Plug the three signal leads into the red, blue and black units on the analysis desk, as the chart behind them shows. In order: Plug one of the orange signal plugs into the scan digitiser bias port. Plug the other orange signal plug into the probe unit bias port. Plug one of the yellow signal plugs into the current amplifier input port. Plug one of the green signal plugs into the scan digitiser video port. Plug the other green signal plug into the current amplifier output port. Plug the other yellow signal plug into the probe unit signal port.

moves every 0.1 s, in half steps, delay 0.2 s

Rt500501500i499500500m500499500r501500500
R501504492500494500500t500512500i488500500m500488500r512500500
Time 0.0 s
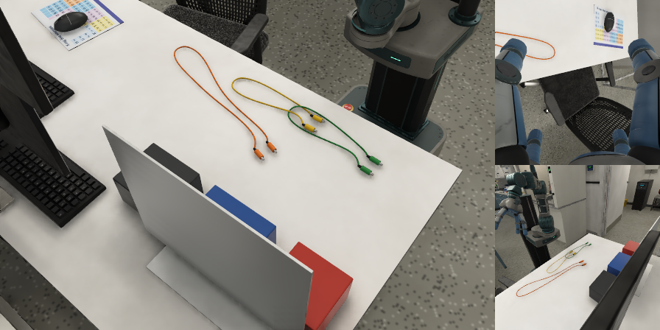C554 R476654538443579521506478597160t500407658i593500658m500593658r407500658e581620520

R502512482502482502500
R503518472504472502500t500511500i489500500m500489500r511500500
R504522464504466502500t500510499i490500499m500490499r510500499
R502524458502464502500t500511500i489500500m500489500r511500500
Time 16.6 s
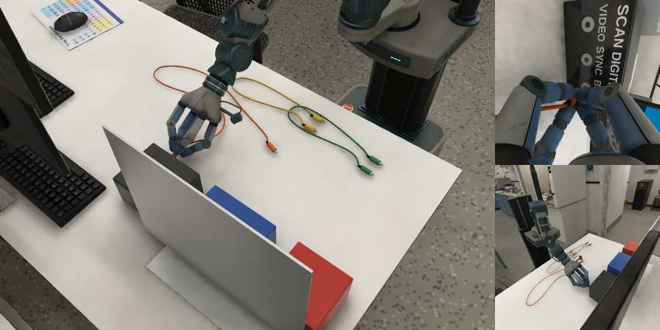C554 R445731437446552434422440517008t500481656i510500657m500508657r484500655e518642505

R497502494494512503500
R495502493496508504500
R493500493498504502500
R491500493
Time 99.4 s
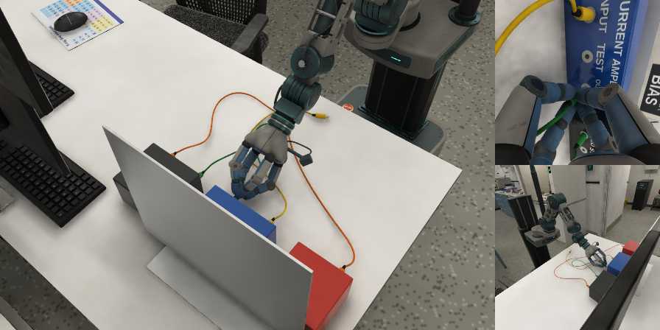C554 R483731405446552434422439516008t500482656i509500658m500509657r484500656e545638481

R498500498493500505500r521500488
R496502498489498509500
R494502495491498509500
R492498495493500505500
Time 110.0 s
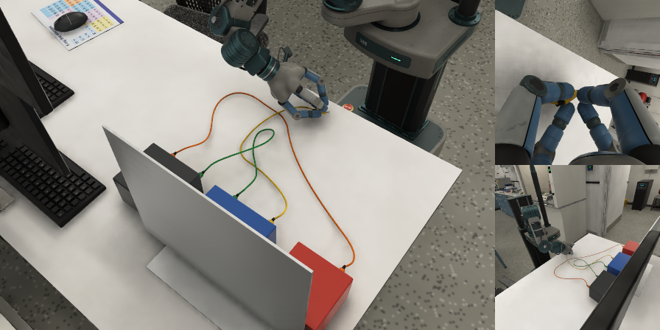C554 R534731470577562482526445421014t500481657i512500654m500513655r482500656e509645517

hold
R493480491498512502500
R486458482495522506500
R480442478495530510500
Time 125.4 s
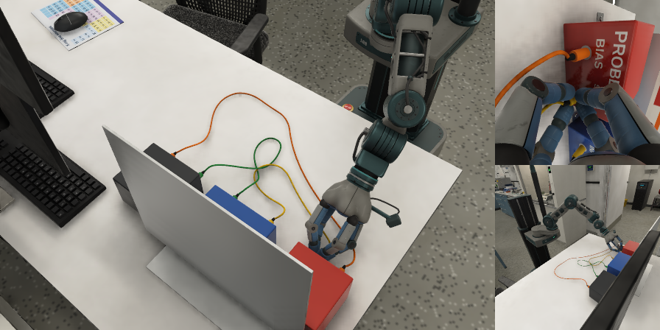C554 R525731366450561439418444511008t500482656i509500657m500510657r480500657e574648460

Rt500509496i484500490m500483490r517500492
Rt500510495i484500490m500483490r518500491
Ri482500489m500482489r519500490
Rt500511494i481500488m500480488r520500489
Ri480500487m500479487r521500489
Rt500512494i478500486m500478486r522500488
Rt500513493i477500485m500477485r523500487
Ri476500484m500475484r524500486
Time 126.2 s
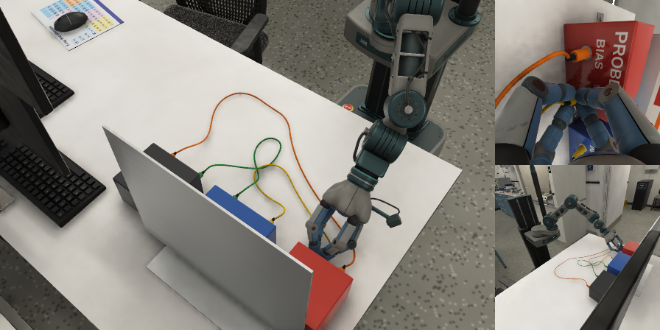C554 R525731366450561439418444511008t500483656i508500657m500510657r481500657e574648460

hold
R500500500504500496500t500515492i474500482m500473482r526500484
R500498500509498493500
R498496500511498491500t500516491i472500480m500472480r528500483
R498496500509498491500i472500479m500471479r529500482
Rt500517490i471500478m500470478r530500481
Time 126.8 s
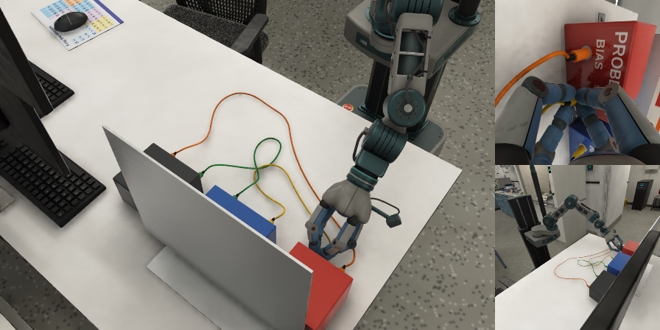C554 R525731366452565441416446509007t500484656i508500657m500510657r481500657e573647460

Rt500518490i470500477m500469477r531500480
R498500498502500498500t500518489i469500476m500468476r532500479
R495500493t500519489i468500475m500467475r533500478
R491500489
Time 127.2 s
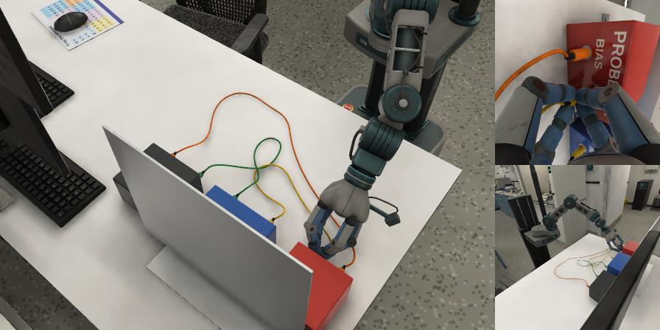C554 R525731367455568443415448506007t500484656i508500656m500510657r481500657e572647461

R489502487
R487504487
R488504485
R486504482
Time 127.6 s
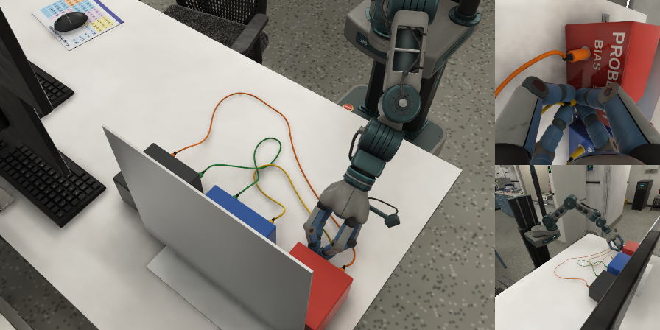C554 R524731366455569444414449506007t500484656i508500656m500510657r481500657e571648460

R484504482
hold
hold
R493502493
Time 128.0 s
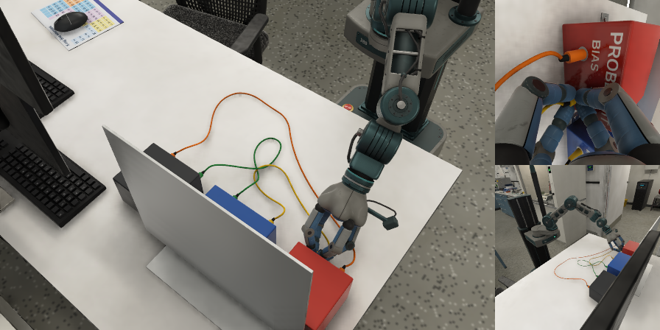C554 R523731365455569444414449506007t500484655i508500656m500510657r481500657e571649459

R498502498
R498502498
hold
hold
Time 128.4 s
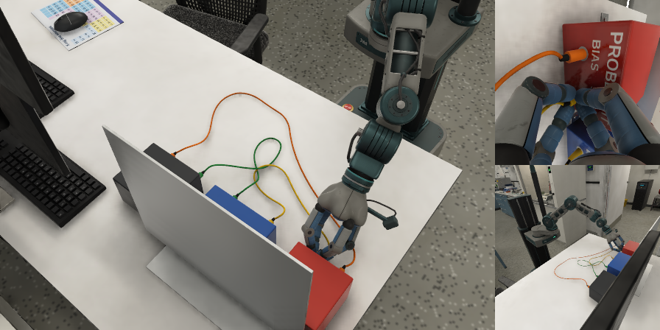C554 R523731365455569443414449506007t500484656i508500656m500510657r481500657e571648460

R498500498t500510495i483500490m500482490r518500491
R500500500t500499500i501500500m500499500r501500500
R502500500t500498500i502500500m500502500r498500500
R502502502498500502500t500497500i503500500m500503500r496500500
R502504502495502506500i502500499m500503499
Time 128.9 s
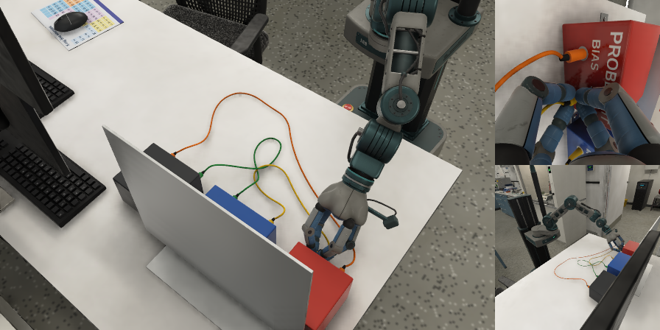C554 R524730365455569443414449506011t500482656i510500657m500511658r479500658e571648460

R502504504491502507500
R502504504491502507500t500499500i502500500m500502500r502500500
R500502504491500507500t500501500i507500500m500507500r503500500
Rm500506500
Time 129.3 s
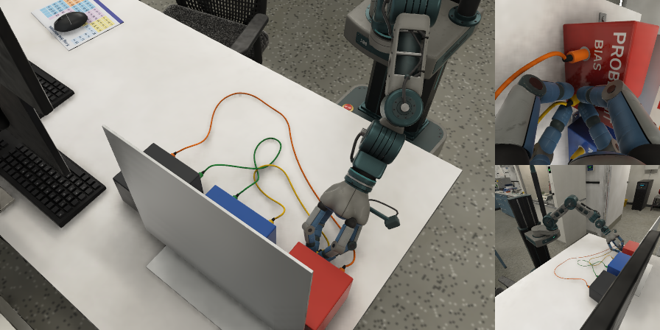C554 R524731366451564440417446510015t500480656i512500656m500514657r477500657e573648460

Rt500500501i507500501m500505500
Rt500499501
Rt500498501m500502500r499500500
Ri502500500
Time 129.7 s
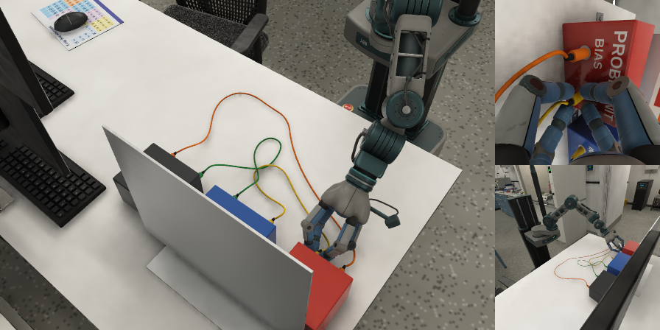C554 R524731366450562439418444511022t500479657i520500657m500521657r479500657e573648460

Rt500504500i495500500m500496500r504500500
Ri495500500
Rt500504500
Rt500499500i495500500m500496500r499500500
Ri495500500m500496500
Ri495500500m500496500
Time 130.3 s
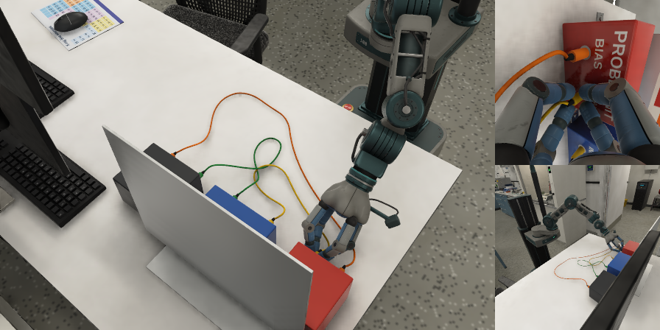C554 R524731366450562439418444511015t500482657i516500657m500517657r481500658e573648460

Ri495500500m500496500
Ri499500500m500496500
Rm500495500
R500500500500502500500t500507496i487500492m500488493r513500494
Rt500506497i488500494m500491494r510500495
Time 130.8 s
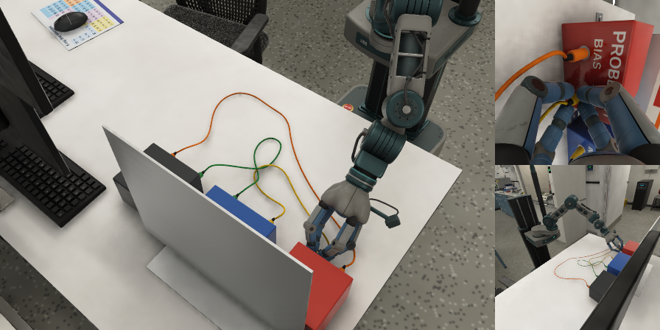C554 R524731366450562439418444511013t500481657i512500658m500513658r479500658e573648460

Rt500504499i491500496m500494496r507500497
Rt500504498i492500496m500494496r507500496
R500500502t500505498i491500495m500493496r509500496
Rt500506497i489500494m500492496r510500495
Rt500507497i488500494r512500495
Ri487500493m500491495r513500494
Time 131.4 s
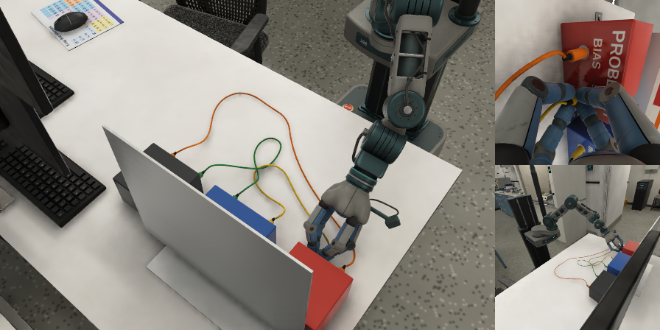C554 R524731366450561439418444511007t500483656i509500657m500509656r482500657e574648460

Rt500508496i486500492m500490494r514500493
Rt500509496i485500491m500488493r515500492
Rt500510495i484500490r516500491
Ri483500490m500487493r517500491
Rt500511494i482500488m500486492r518500490
Ri481500488m500485491r519500489
Rt500512494i479500487m500482489r520500489
Rt500513493i478500486m500481488r521500488
Ri477500485m500480487r522500487
Rt500514492i476500484m500479486r524500486
R502500502500502500500t500515492i475500483m500478485
R502500500i474500482m500477484r525500484
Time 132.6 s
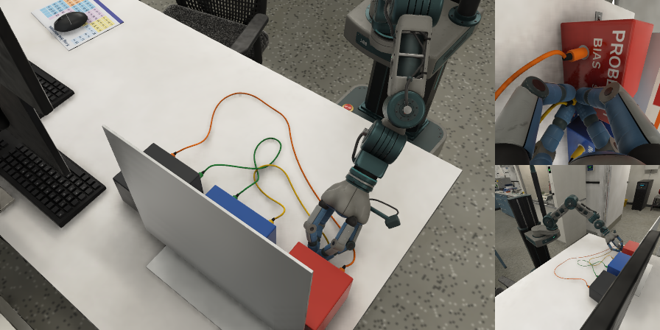C554 R524731366450561439418444511006t500484656i509500657m500509655r482500656e574648460

R500500498t500516491i473500481r526500484
Rt500517491i472500480m500476483r527500483
R498500498
R495500493t500515491i473500481m500477484r526500484
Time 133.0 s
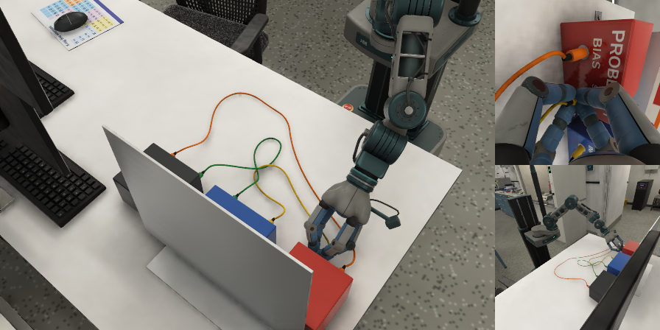C554 R524731366449561439418444512006t500484656i509500657m500509655r483500656e574648459

R491502491t500516491i472500480m500475483r527500483
R489502489t500518489i469500477m500472480r530500480
R487502487t500520488i468500475m500471478r532500478
hold
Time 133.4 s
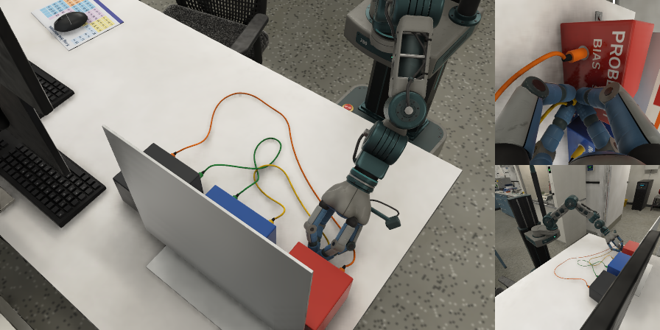C554 R524731366449562440418444512006t500484656i509500657m500509655r482500656e574649459

hold
R493500491
R498500498
hold
hold
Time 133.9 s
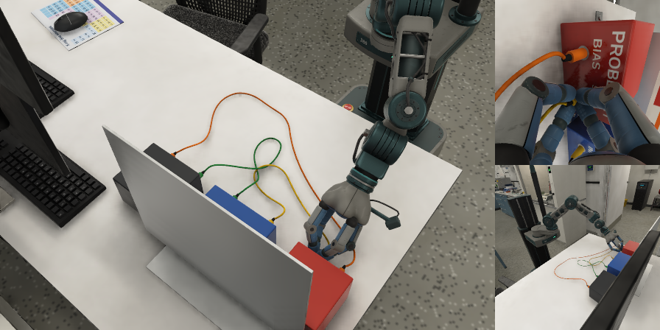C554 R524731366449562440418444512006t500484655i509500657m500509655r483500656e574649459

hold
R498500498t500517490i471500478m500474481r529500481
R500500500t500508496i487500490m500488492r517500491
R502500500t500498501i505500499m500506500r502500499
R502500502t500494502i512500501m500512502r496500501
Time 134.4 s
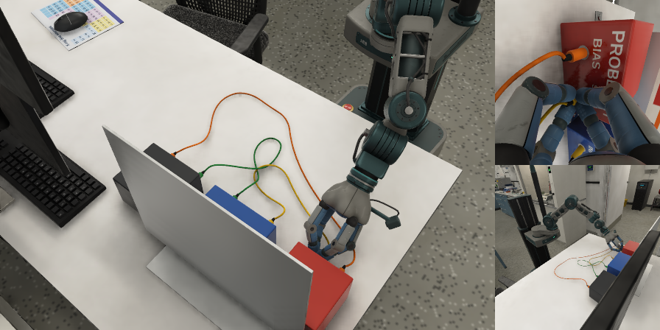C554 R524731366449561440418444512006t500484656i509500657m500509655r483500656e574648459

R500500500i514500502m500514503r496500501
R498500498500498500500t500495501r496500501
Rt500498501i504500501m500504501
R498502500t500500501r499500500
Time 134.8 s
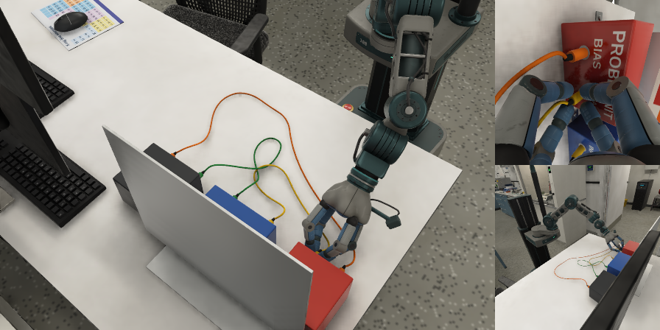C554 R524731366449561439418444512022t500479657i520500657m500520657r479500657e574648459

Rt500501500
hold
R498500500
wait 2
R500500500t500495500i507500500m500506500r496500500
R502500500i508500500m500507501
R505498507t500496500i508500500m500508501
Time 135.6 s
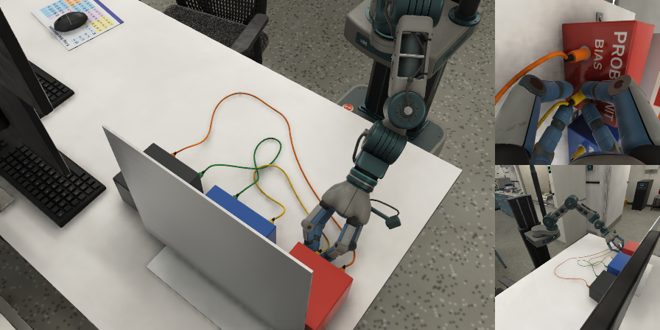C554 R524731366450561439418444511024t500478658i521500657m500521657r478500657e574648459

R509498511t500499500i507500501
R516498518i502500501m500502500
R520498520i498500500m500498500
R514498516
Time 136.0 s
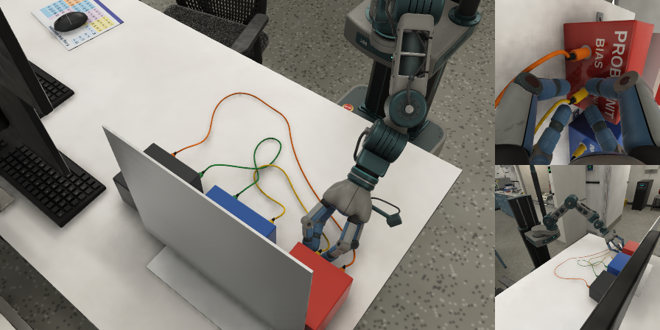C554 R525731367450561439418444512035t500474658i528500657m500528658r474500657e574647460

Ri497500500
hold
R502502500
hold
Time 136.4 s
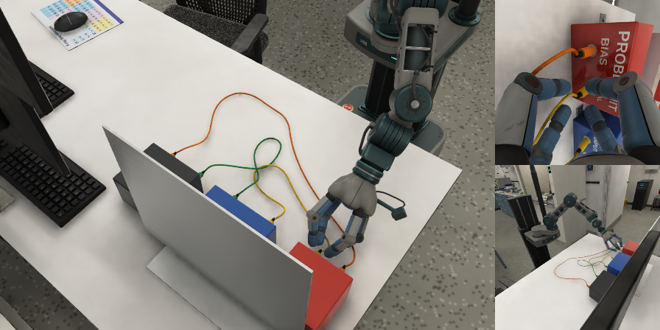C554 R528731370450561439418444512033t500474658i526500658m500526658r474500657e576645462

R507488509t500488500i512500500m500511500r488500500
R520466524t500481500i518500500m500518500r481500500
R534440540502500498500
R541426549507500495500t500491500
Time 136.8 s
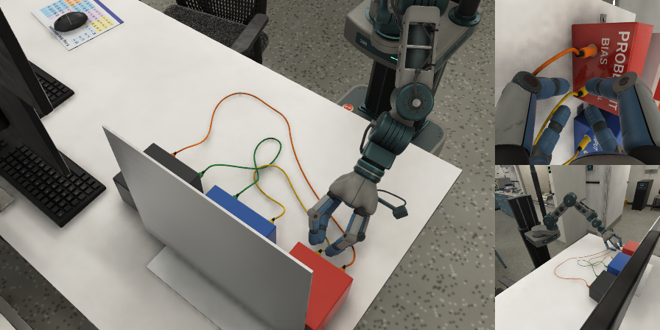C554 R529729371450561439418444511043t500469658i531500658m500530658r470500657e576644462

R541418553513500487500
R539416552522500482500
R537418548526500479500
R534424542529500477500
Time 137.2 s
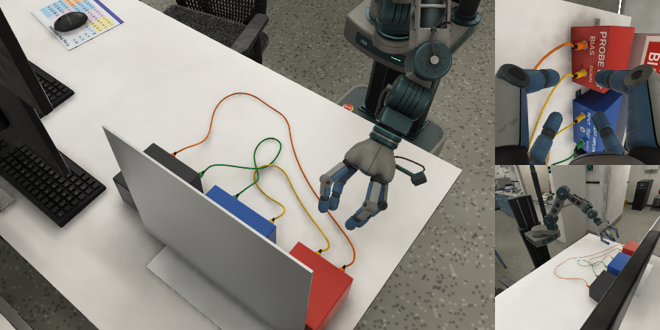C554 R537714382454568443415449508069t500456658i544500658m500544658r456500657e581632475

R530436537526500479500
R523448531522502482500
R514466520515502488500
R505484509
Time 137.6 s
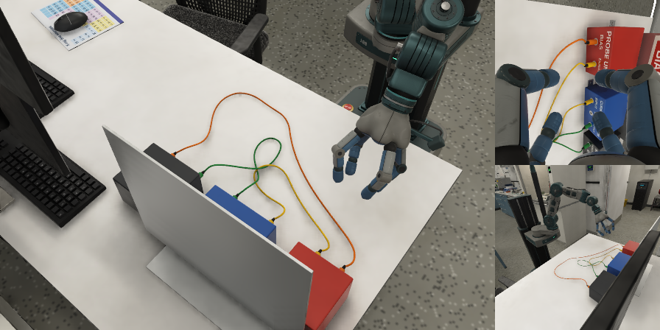C554 R545698392466584458407462499070t500456658i544500658m500544658r455500657e582625486

R500496502
hold
hold
hold
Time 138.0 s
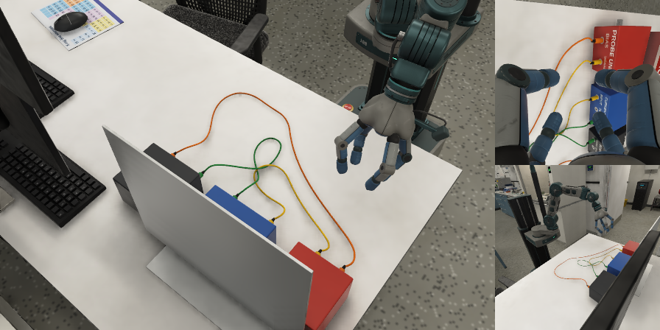C554 R546696393468586461407464498070t500456658i544500658m500544658r455500657e582625486

hold
hold
hold
hold
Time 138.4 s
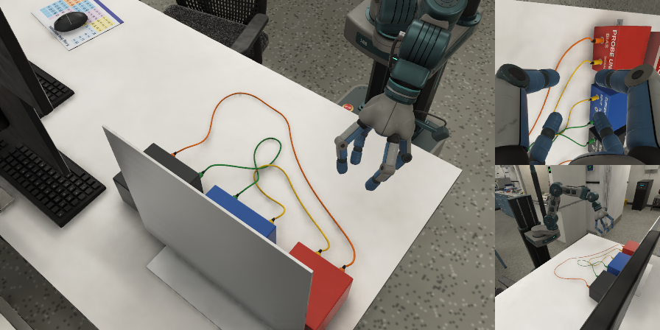C554 R546696393468586461407464498070t500456658i544500658m500544658r455500657e582625486

hold
hold
hold
hold
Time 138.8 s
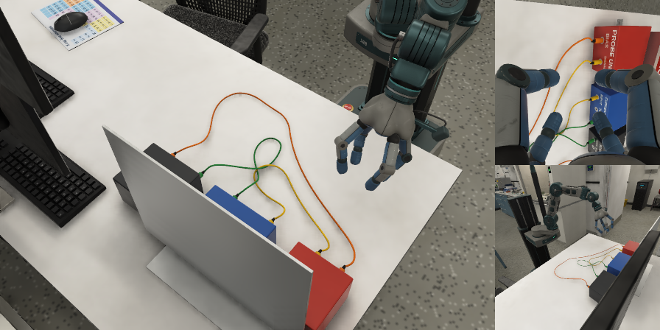C554 R546696393468586461407464498070t500456658i544500658m500544658r455500657e582625486

done
